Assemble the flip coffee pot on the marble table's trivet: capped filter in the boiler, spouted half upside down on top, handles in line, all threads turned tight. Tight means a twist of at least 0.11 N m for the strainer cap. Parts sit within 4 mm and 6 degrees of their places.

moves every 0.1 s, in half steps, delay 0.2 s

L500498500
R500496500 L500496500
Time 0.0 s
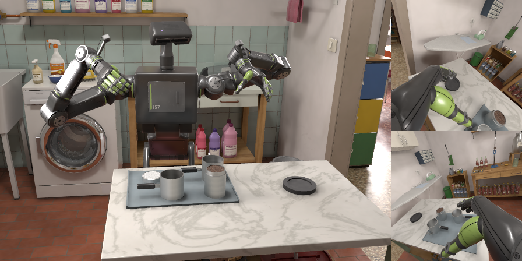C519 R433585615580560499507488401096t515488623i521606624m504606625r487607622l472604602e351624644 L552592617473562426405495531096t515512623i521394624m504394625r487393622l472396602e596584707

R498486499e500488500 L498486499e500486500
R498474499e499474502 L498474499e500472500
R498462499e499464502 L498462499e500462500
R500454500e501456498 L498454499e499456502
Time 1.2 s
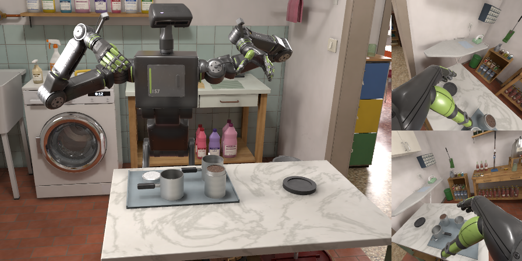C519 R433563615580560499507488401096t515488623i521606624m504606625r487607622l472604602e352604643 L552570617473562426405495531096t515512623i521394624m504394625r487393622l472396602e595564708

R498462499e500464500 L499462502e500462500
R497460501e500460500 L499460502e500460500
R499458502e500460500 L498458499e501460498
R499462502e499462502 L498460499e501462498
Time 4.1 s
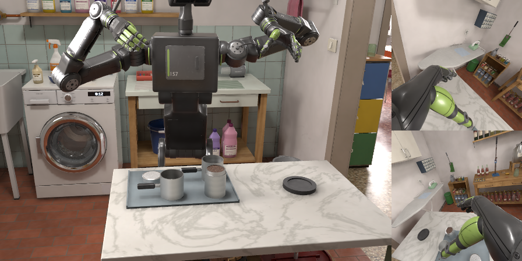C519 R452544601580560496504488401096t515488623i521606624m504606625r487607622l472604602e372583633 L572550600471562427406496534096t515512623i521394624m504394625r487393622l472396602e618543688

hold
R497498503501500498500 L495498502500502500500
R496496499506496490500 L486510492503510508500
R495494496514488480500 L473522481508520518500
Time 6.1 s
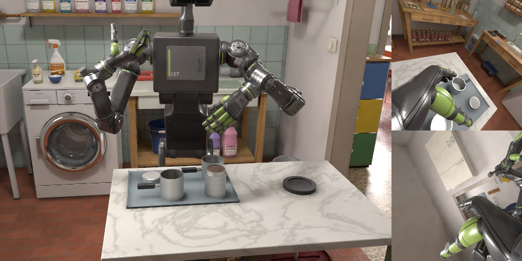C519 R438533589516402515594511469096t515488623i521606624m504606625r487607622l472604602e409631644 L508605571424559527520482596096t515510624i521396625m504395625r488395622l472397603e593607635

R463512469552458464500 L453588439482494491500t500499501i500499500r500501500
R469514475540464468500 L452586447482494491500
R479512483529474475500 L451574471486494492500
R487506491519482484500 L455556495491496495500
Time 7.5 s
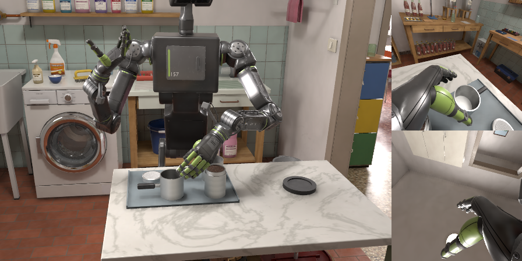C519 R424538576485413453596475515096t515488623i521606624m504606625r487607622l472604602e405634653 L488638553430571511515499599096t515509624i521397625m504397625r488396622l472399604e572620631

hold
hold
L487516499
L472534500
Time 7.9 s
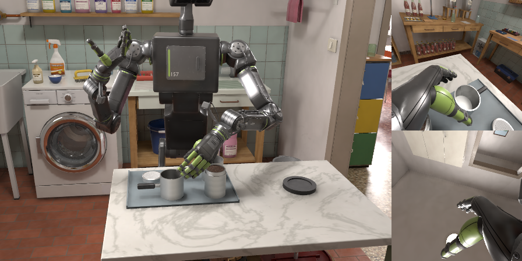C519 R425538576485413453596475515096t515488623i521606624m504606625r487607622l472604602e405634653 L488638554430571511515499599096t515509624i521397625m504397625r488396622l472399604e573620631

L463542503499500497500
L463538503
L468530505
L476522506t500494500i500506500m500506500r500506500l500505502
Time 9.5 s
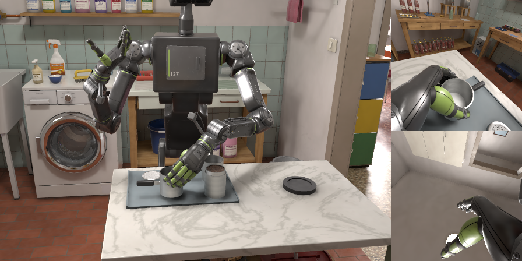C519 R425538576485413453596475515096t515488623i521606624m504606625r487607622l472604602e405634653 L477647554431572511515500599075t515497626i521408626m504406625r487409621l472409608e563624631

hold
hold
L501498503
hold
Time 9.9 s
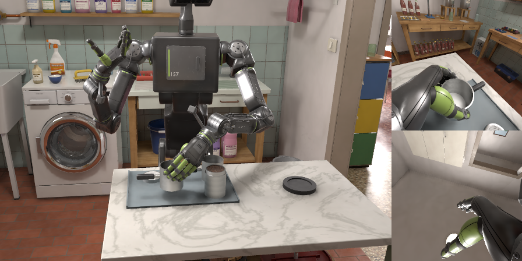C519 R425538576485413453596475515096t515488623i521606624m504606625r487607622l472604602e405634653 L477642554431572511515500599075t515498626i521409626m504407625r487409621l472408608e564623630

R501498503 L503496499499498502500
R501502498505494493500 L513496483499492502500
R496506494511486483500 L526498465500484500500
R487512489520478471500 L548496437500474500500
R479518483528470461500 L563496419500466500500
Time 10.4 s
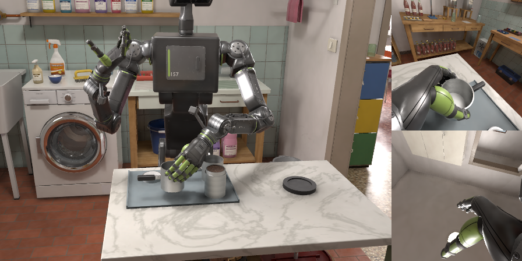C519 R424538575483415451594471518096t515488623i521606624m504606625r487607622l472604602e406634653 L479642551430571508511500599075t515498626i521409626m504407625r487409621l472408608e564623630

R471526480533462448500 L575498422500462500500
R467534481535458436500 L584498438499462497500
R463538479537458431500 L595496459499460497500t499469499m501511500r501506500
R463538479538458429500 L603496482498460499500
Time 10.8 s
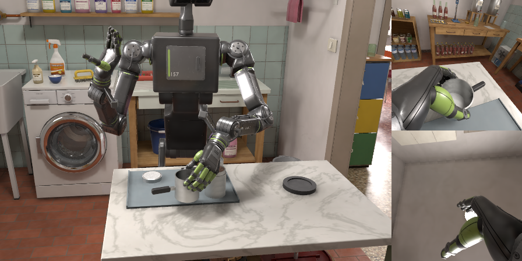C519 R418545570472436428572437529096t515488623i521606624m504606625r487607622l472604602e411637655 L493642534431571491486500599075t515498626i521409626m504407625r487409621l472408608e563621628

R462538481538458429500 L612496505498460499500e539516539
R462540481539458432500 L617496519500460500500e544516547
R468546483542458435500 L616496528500460500500e540518552
R475552488546458436500t500501500r500499500l500499500 L613496535500462500500e537516555
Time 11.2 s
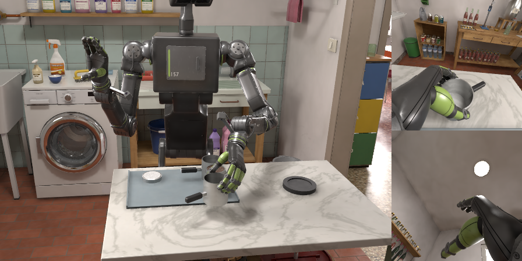C519 R410555564475476406518404520096t515488623i521606624m504606625r487607622l472604602e422640659 L517641530437572470457501590075t515498626i521409626m504407626r488409621l472408608e569624634

R482560495550458442500t500505502i500497501m500498500 L609496544501462498500e535516559
R489568500554458448500t500502501i500498501m500497500r500498500l500499501e448496518 L606496552501462498500e530514561
R498576506559458452500l500498502e426490525 L601498560500462500500e528514567
R505582510562458455500t500501500m501500500r500497500l500498501e420484523 L598496568500460500500e525512570
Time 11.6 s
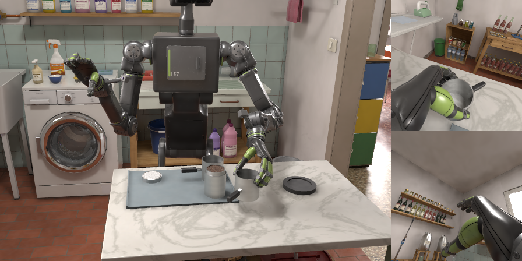C519 R406570561505516402471406483096t515490624i521604625m504605625r487606622l472603602e422641662 L542641537449572453433501574075t515498626i521409626m504407626r488409621l472408608e577627646

R516592515565456461500i500499500m500498500e420480525 L596498573501460498500e522510571
R523600518566454463500t500502500i500498500m500497500r500497500l500499500 L595498577501462498500e520508570
R529604520567452466500t500507501m500498500 L595498577500462500500e518504569
R531606520566452468500t500502500i500501499m500497500r500497500l499501499 L595498575500460500500e513502565
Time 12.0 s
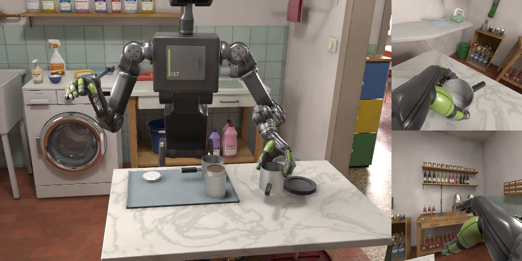C519 R410590565546549426458439433095t515492624i521600626m504603625r488603622l473598605e405638667 L564640552465572440414501551075t515498626i521409626m504407626r488409621l472408608e583630661

R531604520563452469500i500502499 L595498575501460498500e510500562
R528592517558458473500 L590500571501464498500e506498556
R517552511534474485500i500504498 L563512552501474498500e501500543
R507516505 L533524530500486500500
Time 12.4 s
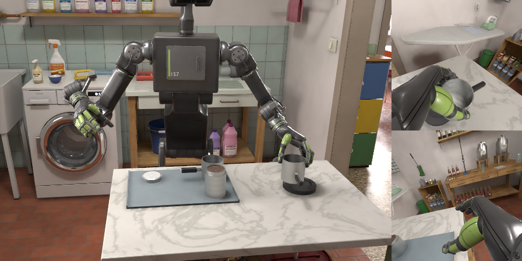C519 R418614571578557476478489403088t515495624i521595627m504600625r488600622l473596607e392632669 L586640567485572432403502524075t515498626i521409626m504407626r488409621l472408608e587630676

R501500503502500501500 L512520513502494501500
Rt500504501i500507498m500499500
R499496502500500500500t500510502i500504499m500497500
Rt500499500i501503498m500499500
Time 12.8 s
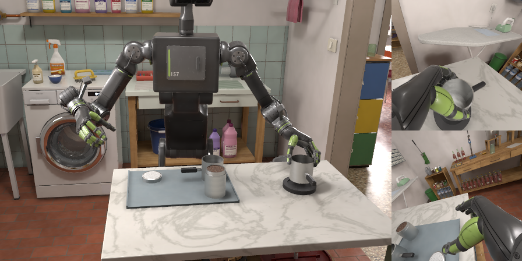C519 R420619572582556488485500401088t515495624i520595627m504599625r488599622l473596607e390631667 L593644573491572431401502514075t514498626i521409626m504407626r488409621l472408608e587631683

Rt500496499i501502499m500501500
hold
Ri500504498 Lt501469499i499519500m500511499
R500500500i500504498 L499498502
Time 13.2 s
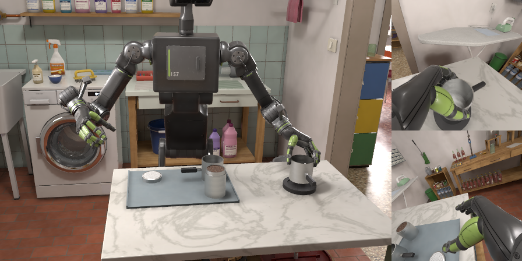C519 R420618572582556488485500401086t515496625i521595627m504599625r488599622l473596607e390630667 L593644573491572431401502514075t514498626i521409626m504407626r488409621l472408608e586631682

Rt500501500i500506498
Rt500500501i500505498
Ri500504498
Ri500504498
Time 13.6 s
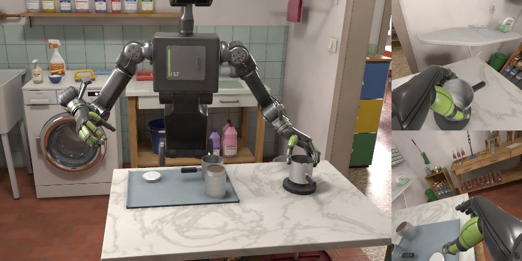C519 R420619572582556488485500401088t515495624i521596627m504599625r488599622l473596607e390631667 L593644573491572431401502514075t515498626i521409626m504407625r488409621l472408608e586631682

Rt500501500i500504498
R499498502 L499504502
L499514502
L499522502499498502500
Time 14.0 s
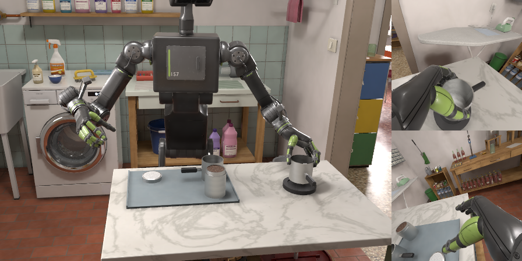C519 R420619572582556488485500401087t515495625i521595627m504599625r488599622l473596607e390631667 L593644573491572431401502514075t515498626i521409626m504407625r487409621l472408608e586631682

L501520503
L501514503t500485501i499509501m500506500r500503500
L499506502t501500500i500501500m500501500r500501500
L499502502t500502500i500498500m500498500r500498500l500498499
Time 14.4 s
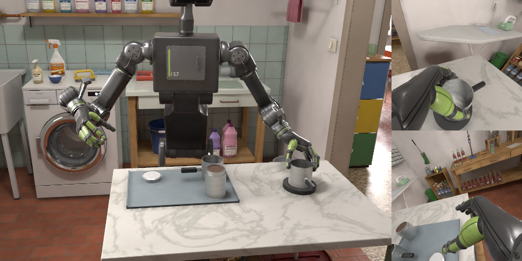C519 R420619572582556488485500401087t515495625i521595627m504599625r488599622l473596606e390631667 L593648573491572431401501514075t515498626i521409626m504407625r487409621l472408608e585632683

Lt500503500i500496500m500496500r500495500l500496498
Lt499506499i500491500m500490500r500487500l500491496
Lt500508498i500492499
Lt500508498m500495500
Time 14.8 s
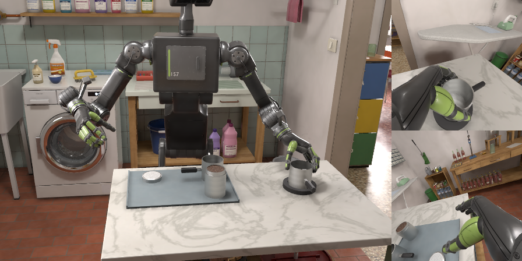C519 R420619572582556488485500401087t515495625i521595627m504599625r488599622l472596606e390631667 L593649573491572431401501514083t515503625i521404626m504404626r487406622l472406607e584632684

L500486504t500502500r500499500l500497499
L501466509i500497499e513490501
L494444510501504498500m500501500e523486496
R499498502 L477426508502512494500e528482487
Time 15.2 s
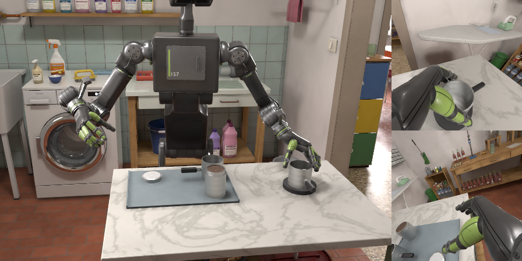C519 R420619572582556488485500401087t515495625i521595627m504599625r488599622l472596606e390631667 L593647573491572431401501514095t515510624i521402626m504397626r487396622l472398604e584632684

L453420499504524489500i500497499r500501500l500499500e532478474
L425424488508538484500e534474457
L407440486509546482500t500497501i500497499e525478452
L395458489510546480500t500492502i500499500m500501500e516484453
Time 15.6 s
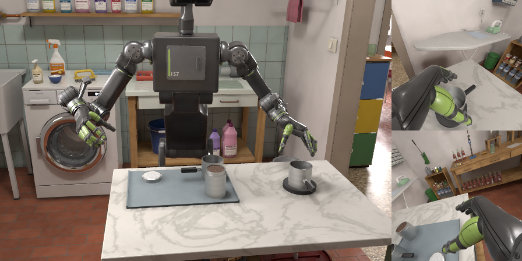C519 R420619572582556488485500401087t515495625i521595627m504599625r488599622l472596606e390630667 L586632574487574434404507526094t515508624i521401626m504397626r487397622l472399604e590628681

L387476497510546480500t500498501i500496499m501500500r500501500l500501500e505490453
L383492504509548482500t500494501i501500500m500502500e496498455
L379502507509548482500t500502500i500498500m501500500r500501500l500501501e486504454
L377502508510548480500t500492501i500504501m500503500r500501500
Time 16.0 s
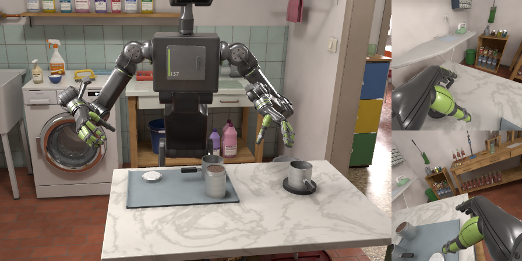C519 R420619571582556488485500401088t515495625i521596627m504599625r488599622l472597606e390630667 L562625572478582447421517558091t515504625i521398626m504398626r487398622l472399604e594624670

L378504506510548480500t500503500i500499500m500501500r500501500
L379508509509548482500t500494501i500503501m500503500
L381512510509546482500t500506499i500496499m499500500r500501500
L380516512509546482500t500496501i499500500m500502500e452504441
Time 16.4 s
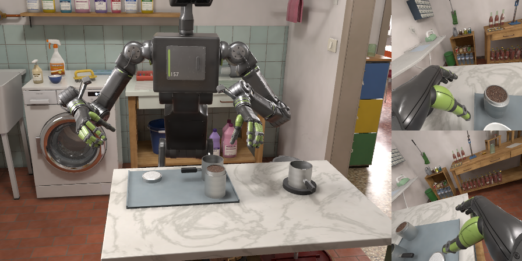C519 R420619571582556488485500401088t515495625i521596627m504599625r488599622l472597606e390630667 L535627574475589462450522584085t515501626i521402627m504400626r487399621l472400605e588626658

L379520513510548480500t500487501i500505501m500504500
L383524515510548480500t500479502i500510502m500506500
Rl500502499 L383528515509546482500t500509498i501496499m500499500
L383528515509546482500i500495498m500496500
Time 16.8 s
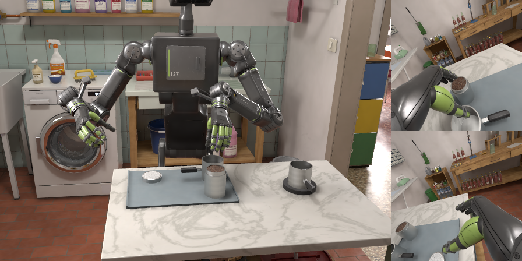C519 R420619572582556488485500401088t515495625i521596627m504599625r488599622l472597606e390630667 L508631577479595477486520597074t515493627i521404627m504403626r487400621l472400605e577628645

L382528517509546482500t500517497e430490449
L382528517509546482500i500499499e425484450
L383528515509546482500t500501500m500501500r500501500l500501500e419482454
L385530516509546482500t500501500m500501500e415480459
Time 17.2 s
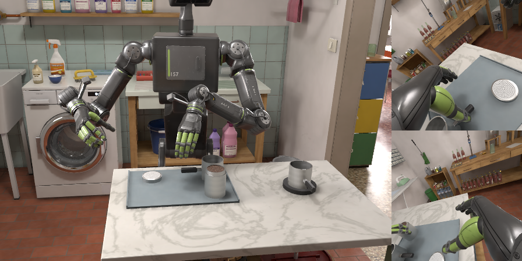C519 R419619572582556488485500401088t515495625i521596627m504599625r488599622l473597606e390630667 L482638581488599490523512597088t515504625i521402626m504401626r487400621l472400605e561627634

L402538514508538486500
L436550512505524491500l501501501
L467550507503512497500
L490542503l500501501
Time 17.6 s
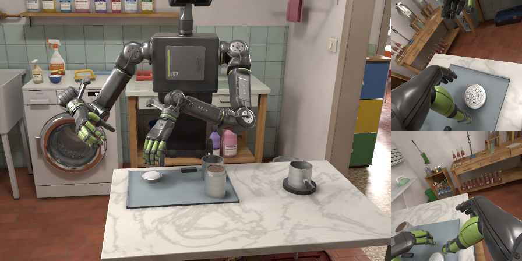C519 R419619571582555488485500401088t515495625i521596627m504599625r488599622l473598606e390631667 L459647584500600499552501585089t515506625i521401625m504402626r487400621l472401605e544623626

L502528501499502502500t500499500l500499500
L504512501
hold
L501498503500498500500
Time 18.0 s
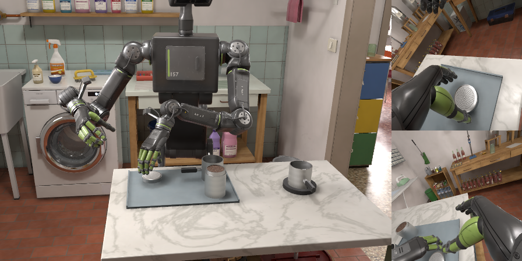C519 R420619572582556488485500401088t515495625i521596627m504599625r488599622l473598606e390631667 L457655585501600500556500583089t515505625i521401625m504402626r487400621l473402606e541625628

hold
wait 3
L504496500
hold
hold
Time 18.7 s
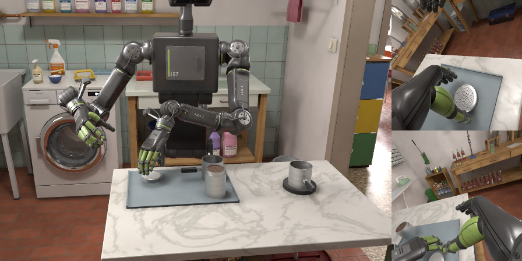C519 R419619572582556488485500401088t515495625i521596627m504599625r488599622l473598606e390631667 L457655585501600500555500583088t515505625i521401625m504402626r487400621l473402606e541625628

hold
L501516503
L501534503
L501538503
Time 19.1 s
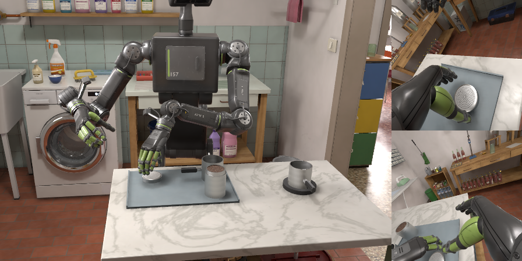C519 R419619572582556488485500401088t515495625i521596627m504599625r488599622l473598606e390631667 L457655585501600500555500583088t515505625i521401625m504402626r487400621l473402606e542625628

L501532503500502500500t500496500i500506500m500505500r500506500l500506502
L501522503t500490500i500512500m500511500r500512500l500511503
L502510501t500490500i500511500m500512500r500512500l499511503
Lt500491500i500510500m500511500r500510500l499504500
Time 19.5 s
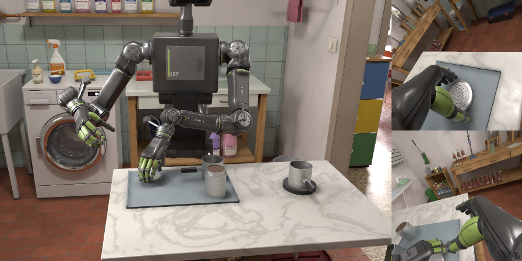C519 R419619572582556488485500401088t515495625i521596627m504599625r488599622l473598606e390631667 L457664585501600500556499583082t515502625i521405626m504405626r487404621l473407608e542627630

Lt500502500i500499500m500500499r500505500l499499499
Lt500488500i500505500m500502499l499497498
Lt501473498i500512499m500505499l499496498
L501494503t502463495i500519499m500509499l499496498
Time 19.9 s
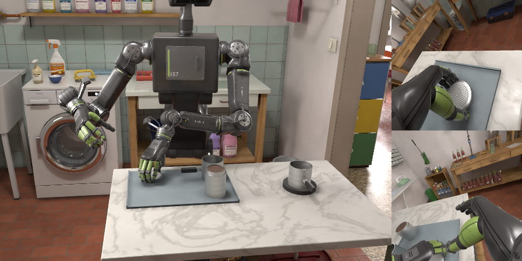C519 R419619572582556488485500401088t515495625i521596627m504599625r488599622l473598606e390631667 L457664585501600500556499583070t515498625i521412626m504412625r487416621l473418611e542627631

L501486503i499519499m500510499l499496498
L501470503t502465494i499523498m501514499r500503500l499500498
L502460501r500504500
L502462501m501515498r500505500
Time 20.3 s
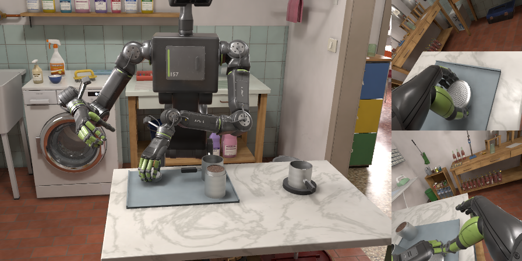C519 R419619572582556488485500401088t515495625i521596627m504599625r488599622l473598606e390631667 L457663585501600500556499583066t515493625i521412625m503411625r487416621l473417611e542627630

L501472503t502465494e499488487
L501484503
hold
hold
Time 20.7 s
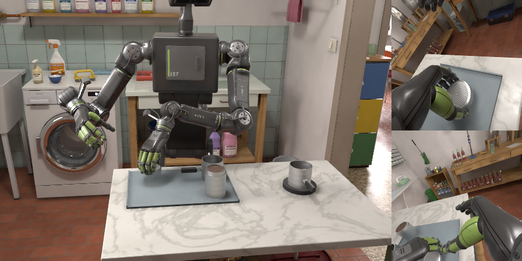C519 R419619572582556488485500401088t515495625i521596627m504599625r488599622l473598606e390630667 L457656585501600500556500583066t516494625i522413626m504412625r487418622l472418609e542625628

R522506498499498497500 L519488495499488502500
R544518491500496494500 L540478485499472504500
R572532485501494487500 L565464476497454503500
R596542479499490485500 L583454468496442505500m501513498r501504500
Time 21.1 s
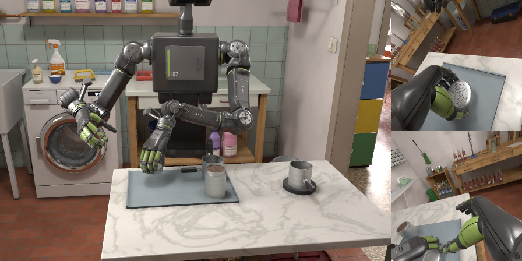C519 R422620571583554488486500401088t515495625i521596627m504599625r488599622l473598606e391631667 L459654584501600500550500586066t516494625i522413626m504412625r487418622l472418609e542625628

R607548477498490482500 L592450462495436507500
R608548475498490482500e574526481 L594450461494432504500
R607550477500490483500e576522480 L596450462494432504500
R606548476500490483500e566514478 L594452461496432505500
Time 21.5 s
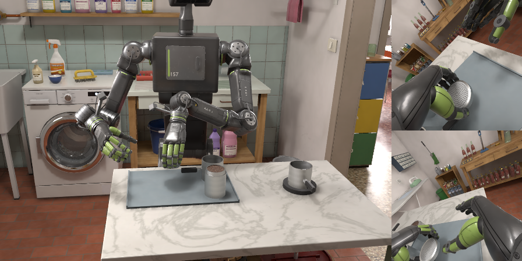C519 R443630566590543495493501400088t515495625i521597627m504599625r488599622l473598606e402636664 L477645576497600496509505600066t516494625i522413626m504412625r488418622l472418609e547626630

R607548477501490481500e536502478 L596456462496432505500
R607548477499490480500i500503498e518496470 L596462462494434504500t500464493
R605548478500492483500e516492463 L597476460494434504500e508486486
R604546480499492485500e519488456 L591490460496436505500e484504502
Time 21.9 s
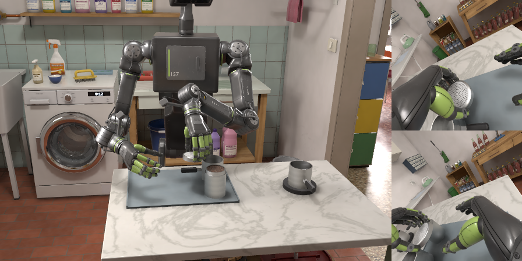C519 R467641560595530503502502400088t515495625i521597627m504599625r488599622l473598606e415639659 L498635567496599490458508591066t516494625i522413626m504412625r488418622l472418609e548625628

R595538487500494489500e516486459 L563508471497456503500e475516516
R581528495500498494500e520492471 L530526488498478499500
R559516502e523498485 L512518496498492499500
R538508506e521500495 Lt501466495i498521498
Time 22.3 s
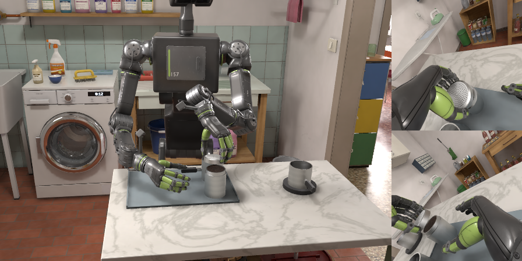C519 R489650556598520509509501400088t515495625i520596627m504599625r488599622l473598606e419637650 L514635559497599486427508568066t515494624i522413626m504412625r488418622l472418609e546626629

R518500505
Lt501467496i498520498m500512499
Li498519498
Lt501465495i499520498
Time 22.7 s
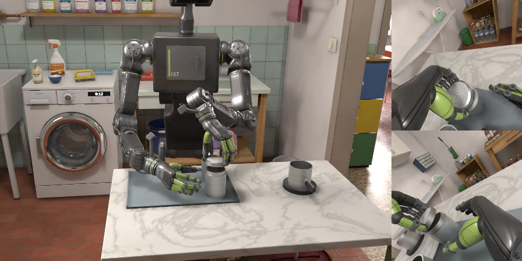C519 R497652557598520508508501400088t515495625i520596627m504599625r488599622l473598606e424637648 L515636559498599485426508567066t515494625i521413626m504412625r488418622l472418609e546626630

Lt502463494i499521498
Lm501512499r501504499
L497498503m501513498
hold
hold
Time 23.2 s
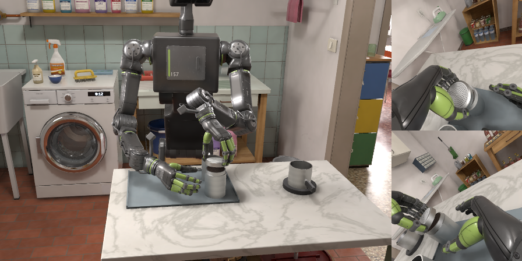C519 R496652557598520508508501400088t515495625i520596627m504599625r488599622l473598606e423637648 L514636559498599485426509567066t515494625i521414626m504413626r488419622l472418609e546626630

hold
R523502502
R548506503
R560508506
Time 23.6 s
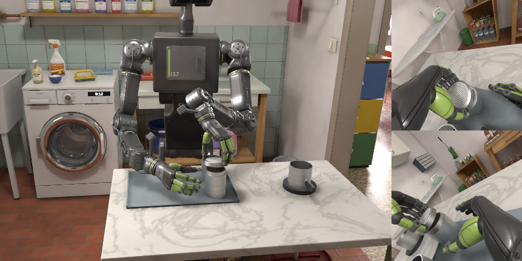C519 R497652557598520508508501400088t515495625i520596627m504599625r488599622l473598606e423637648 L514636559498599485426509567066t516494625i521414626m504413625r488419621l472418609e546626630

R557510507
R549508506
R536504505t500504499i501503498m500494500r500494500l500494502
R522502504t500510499i501497498m500488500r500488500l500489503
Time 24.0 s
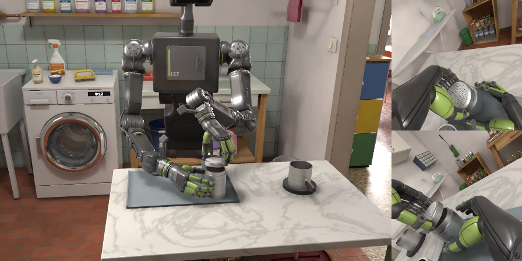C519 R509654557598520508508501400088t515495625i520596627m504599625r488599622l473598606e431637647 L514636559498599485426509567066t516494625i521414626m504413625r488419621l472418609e546626630

R512500502t500510499m500488500r500488500l500489503
Rt500511500i500495498m500489500r500490500l500495501
Rt500501500i500492499m499500500r500495500l500498500
Rt500509501i500499501m500499500r500499500l500502500 Lt500462493
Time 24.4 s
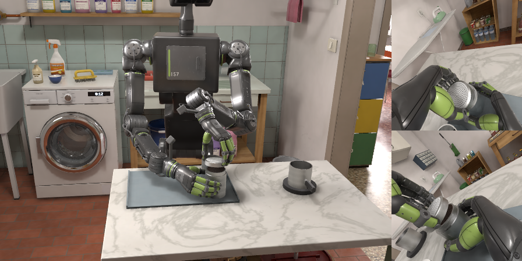C519 R514655558598520508508501400072t515503624i521592626m504588625r488588622l473586609e435636647 L514636559498599485426509567066t516494625i521414626m504413625r488419621l472418609e546626630

Rt500524499i500494501m500495499r500498500
Rt502537495i499487500m500491499r500496500
Rt501538493i499483499m500488498
Ri499482499m501486498r501494500l500499500
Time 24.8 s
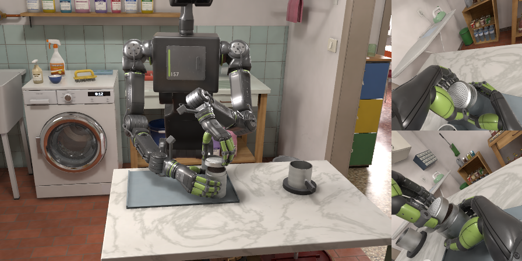C519 R514655558598520508508501400068t516507625i521589626m504589625r487588622l473588609e435636647 L514636559498599485426509567066t515494625i521414626m504413625r488419621l472418609e546626630

Ri500482499 L504504495502498501500
Rt500536493 L505510491504498501500
L503510493
L501506496
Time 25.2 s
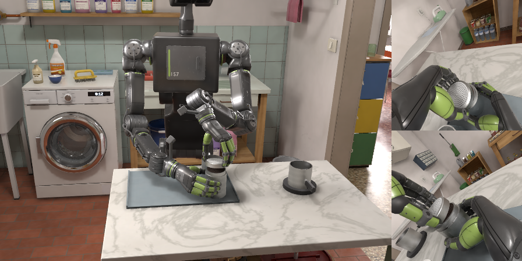C519 R514655558598520508508501400066t516508625i521588626m504589625r487588622l473587610e435636647 L515637558498599486425507566066t515494625i521414626m504413625r488419621l472418609e546626630

L500502496
L497500492501500498500
L497500492507500498500
L498504495514500497500
